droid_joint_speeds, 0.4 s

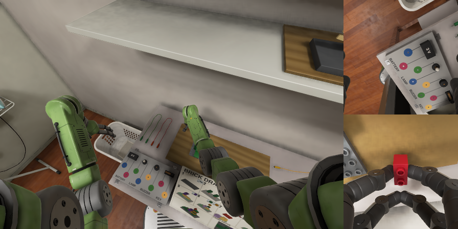R joints -8 23 8 50 143 82 117, 612 -177 43, 23 -18 -96, 63 78 0, 9, tips 19 -12 145, 18 13 146, -18 4 146, -18 -5 146. L joints 23 -33 86 62 115 154 -146, 411 338 282, 0 0 -100, 54 -84 0, 126, tips 18 74 147, 18 -74 147, -18 -74 147, -18 74 147. Torso joints 823. Base. Camera 107 -3 900, 58 -3 -81, -5 -100 0

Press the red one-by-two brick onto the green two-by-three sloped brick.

[0.08, -0.48, 0.48, 0.59, -0.09, 0.61, -0.94, 1.00, 0.000, 0.000, 0.000, 0.000, 0.000, 0.000, 0.000, 0.000, 0.000, 0.000, 0.000, 0.000, 0.00, 0.00, 0.00, 0.00, 0.00, 0.00, 0.00, 0.00, 0.000, 0.000, 0.000, 0.000, 0.000, 0.000, 0.000, 0.000, 0.000, 0.000, 0.000, 0.000, 0.000, 0.000, 0.000, 0.000]
